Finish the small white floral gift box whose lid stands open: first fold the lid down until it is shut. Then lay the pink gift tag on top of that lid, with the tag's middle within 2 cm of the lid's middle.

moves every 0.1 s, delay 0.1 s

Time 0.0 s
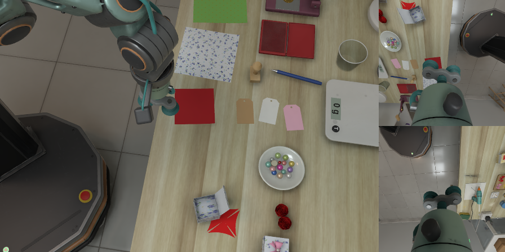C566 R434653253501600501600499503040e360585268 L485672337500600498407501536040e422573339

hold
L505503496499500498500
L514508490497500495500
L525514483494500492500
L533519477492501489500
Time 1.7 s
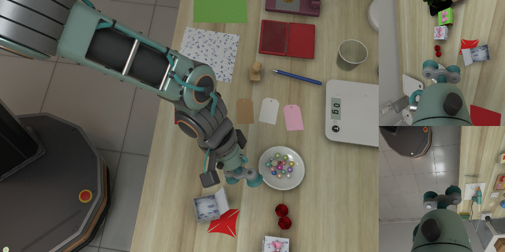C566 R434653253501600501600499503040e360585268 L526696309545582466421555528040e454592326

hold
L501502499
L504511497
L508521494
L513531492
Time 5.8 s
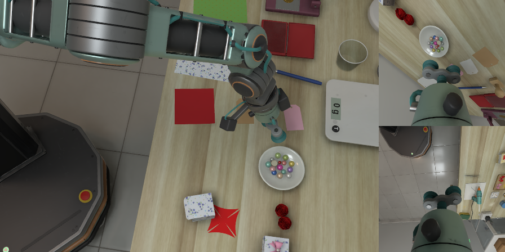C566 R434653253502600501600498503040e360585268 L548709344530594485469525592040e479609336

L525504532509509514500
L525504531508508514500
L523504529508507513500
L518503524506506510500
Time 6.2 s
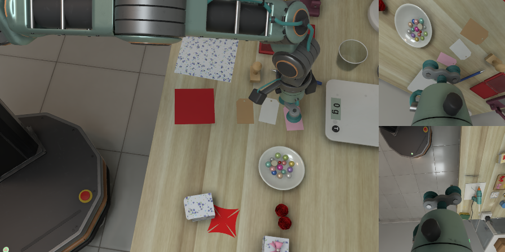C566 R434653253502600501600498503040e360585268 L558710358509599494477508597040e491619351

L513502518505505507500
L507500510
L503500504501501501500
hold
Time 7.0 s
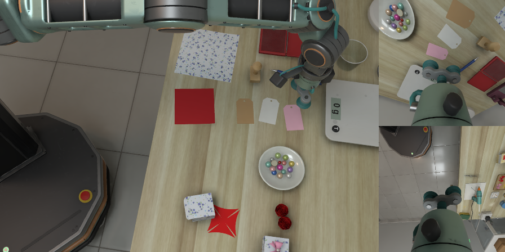C566 R434653253501600501600499503040e360585268 L563713364500600499483501598040e495625358

L499534498
L500538498500501500500
L500536499
L500531499
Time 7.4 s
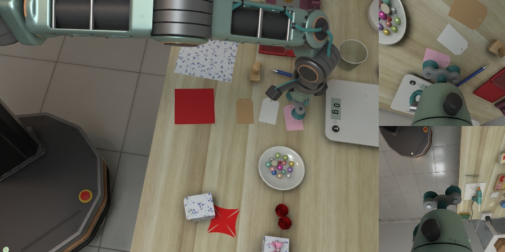C566 R434653253501600501600499503040e360585268 L563727363499600500483500599040e497635357

L499524499
L499517500
L500510500
hold
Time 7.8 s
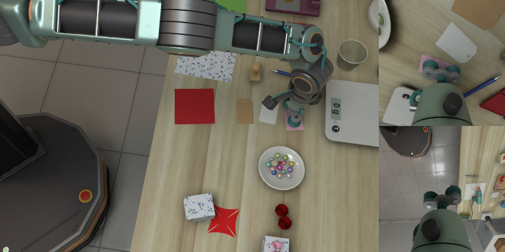C566 R434653253501600501600499503040e360585268 L563735363500600500483500599040e499640357

L500501500
L500500500500500500460
hold
hold
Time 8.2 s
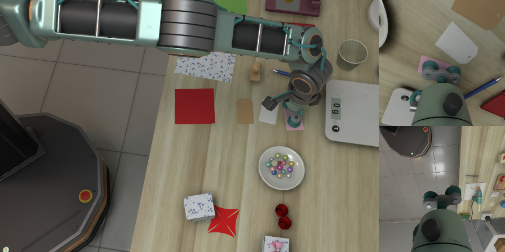C566 R434653253501600501600499503040e360585268 L563735363500600500483500599040e499641357

hold
hold
hold
hold
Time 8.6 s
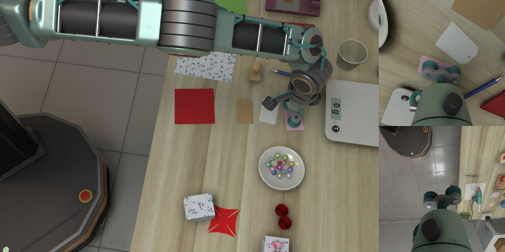C566 R434653253501600501600499503040e360585268 L563735363500600500483500599000e499641357

hold
L499487500e498493496
L498474498500500499500
L494466494500500494500
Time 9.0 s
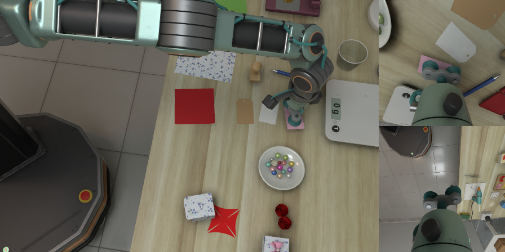C566 R434653253501600501600499503040e360585268 L563732363500600499483501599000e498640357

L490465490499500489500
L490469490499500487500
L492476492499500489500
L495487496500500494500
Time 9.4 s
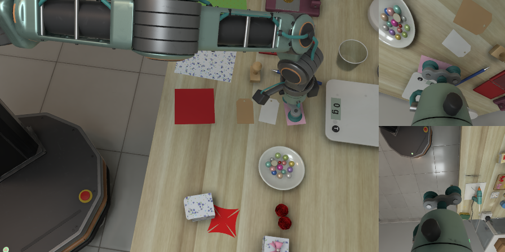C566 R433653253501600501600499503040e360585268 L559718359517599497484505599000e490623344

L498495498500500498500
hold
hold
hold
L492495491499500496500
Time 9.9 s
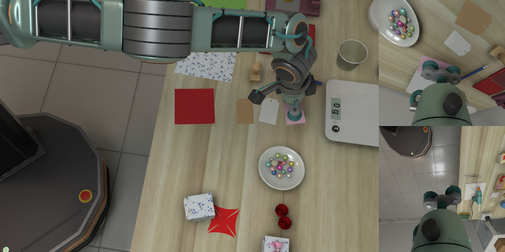C566 R434653253501600501600499503040e360585268 L558717359519598497484506599000e489621342

L484490482498500493500
L476484473497501490500
L470482466496501488500e464478464
L467483462495501487500e459479462
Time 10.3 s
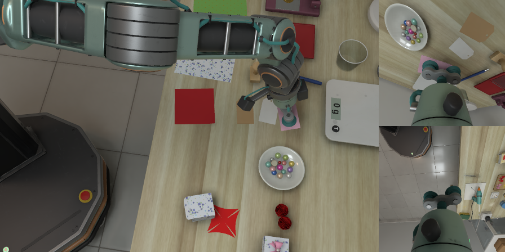C566 R434653253501600501600499503040e360585268 L553713352527596494485510598000e482616335

L466484460496501489500e458482465
L466487461499501499500e463485473
L466490462503501511500e470489481
L467492462505501518500
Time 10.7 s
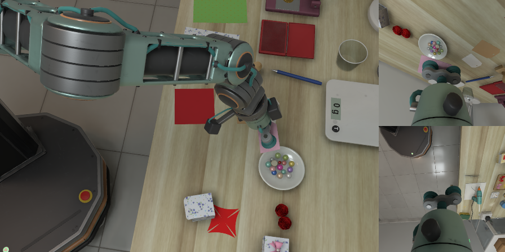C566 R433653253501600501600499503040e360585269 L537706334538592490488516598000e462607319

L468493462506501519500
L469495463506500518500
L471497465506500517500
L476498472504501514500
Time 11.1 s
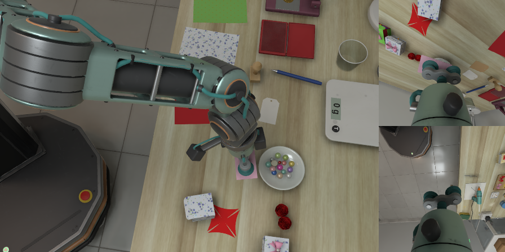C566 R434653253501600501600499503040e360585269 L524704319513599497486505599000e456605316

L483498480503501510500
L491499489502500506500
L496500495501500503500
hold
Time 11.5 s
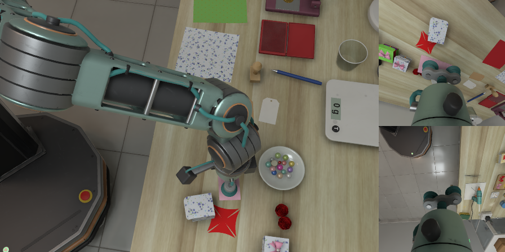C566 R434653253501600501600499503040e360585268 L518703311501600501487499599000e457605316

hold
hold
L493507498
L486516495
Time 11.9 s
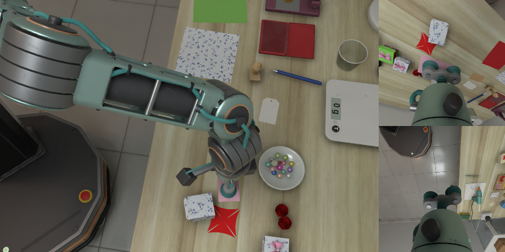C566 R434653253501600501600499503040e360585268 L517704311500600501487500599000e456605315

L479524491500500500500e491511485
L476528490e490514483
L478529490499500500500e492515484
L481529493
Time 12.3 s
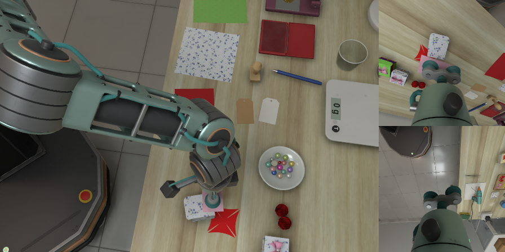C566 R434653253501600501600499503040e360585268 L508715307500600500487500599000e453610309

L488526496
L495522498
L499517499
L500513500
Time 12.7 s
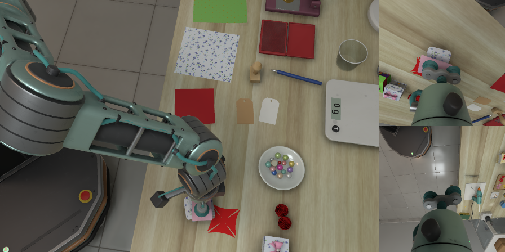C566 R434653253501600501600499503040e360585268 L505725306500600500487500599000e453615306

L500508500
L500503500500501500530
hold
hold
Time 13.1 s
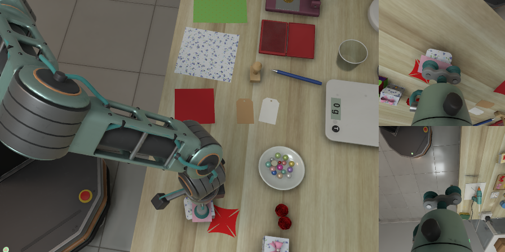C566 R434653253501600501600499503040e360585268 L505727306500600500487501599000e454617306

hold
hold
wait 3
L500489500
L499476501
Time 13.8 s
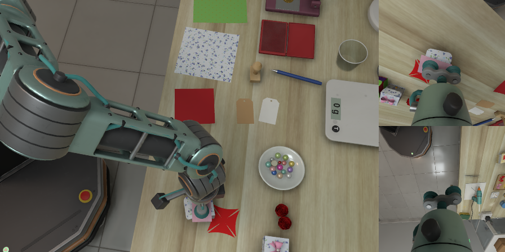C566 R434653253501600501600499503040e360585268 L505727306500600500487500599040e454617306

L497469503498502497500
L494468505497504494500
L491471506495507491500
L489473508493509488500e472472507
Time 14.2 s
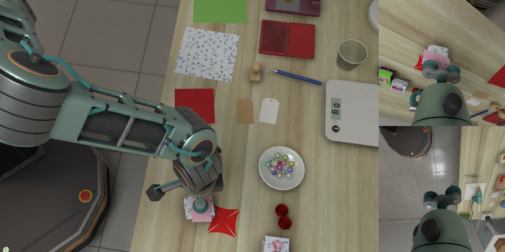C566 R434653253501600501600499503040e360585268 L504714307506600496491504600040e445606308

L488474510493511486500e475469513
L488475511493511486500e478468517
L488476509493510487500e482471520
L489479508494509488500e486473522
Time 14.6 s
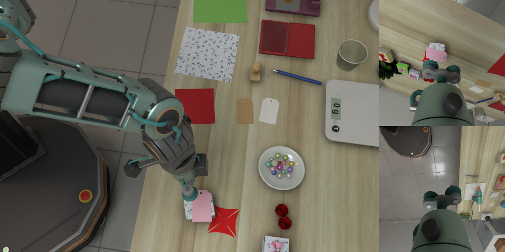C566 R434653253501600501600499503040e360585268 L499705310522597485506514599040e438596312

L492483507495507491500e490479519
L494488505496505494500e495485515
L497493502498503496500e499490512
Le502493509
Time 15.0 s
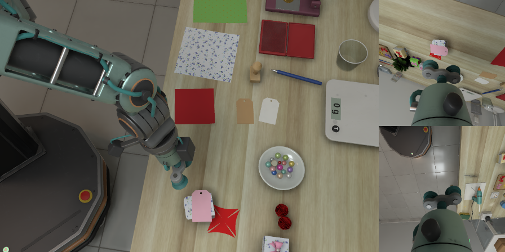C566 R434653253501600501600499503040e360585268 L495697313533591475520520596040e433586321

hold
hold
hold
hold
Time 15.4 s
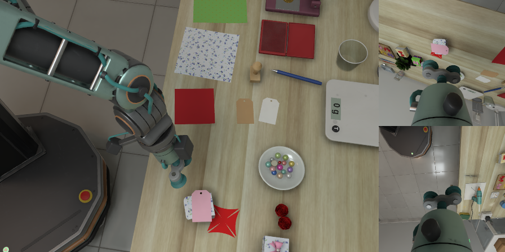C566 R434653253501600501600499503040e360585268 L495697313534591474520519596040e434586322

hold
hold
hold
hold
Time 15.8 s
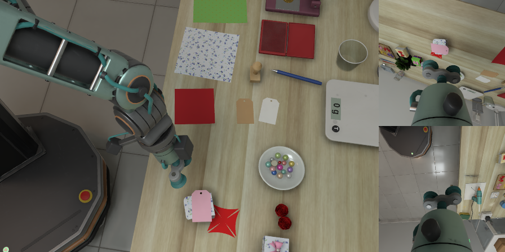C566 R434653253501600501600499503040e360585268 L495697313534591475520519596040e434586322

hold
hold
hold
hold
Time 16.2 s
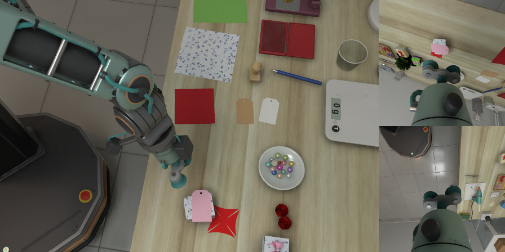C566 R434653253501600501600499503040e360585268 L495697313534591475520519596040e434586322

done
